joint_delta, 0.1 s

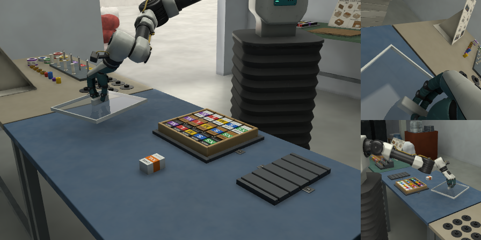R joints -15 70 86 39 -94 126, 251 -695 94, 0 -1 -100, -59 -81 1, 11, tips 15 34 124, 24 59 125, 6 59 125, -9 41 58, -21 40 53. Torso joints 421. Base. Camera 1484 -456 499, -93 3 -38, 4 100 -2

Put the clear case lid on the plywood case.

R473496608472491494489t502519493i498491497m500490495r500501499l500500500 B500500500
